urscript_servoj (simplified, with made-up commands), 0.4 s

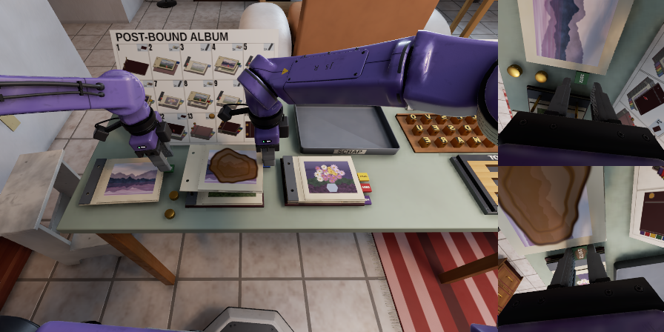R joints 127 4 50 85 107 83 -58, 502 -17 80, 1 -12 -99, 100 5 0, 23. L joints 140 43 29 108 -37 -67 -29, 491 246 56, 2 -11 -99, 99 13 1, 35. Torso joints 657. Base. Head 4 53. Camera 124 6 544, 60 4 -80, 7 -100 0
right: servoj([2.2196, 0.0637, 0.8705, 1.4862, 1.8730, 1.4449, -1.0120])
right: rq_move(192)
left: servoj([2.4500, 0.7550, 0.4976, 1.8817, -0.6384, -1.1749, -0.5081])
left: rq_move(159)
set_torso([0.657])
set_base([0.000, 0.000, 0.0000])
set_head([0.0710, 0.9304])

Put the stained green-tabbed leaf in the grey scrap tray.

right: servoj([2.3365, 0.1735, 0.8192, 1.7222, 1.9679, 1.3648, -0.4437])
right: rq_move(219)
set_base([0.000, 0.000, 0.0001])
set_head([0.0715, 0.9291])
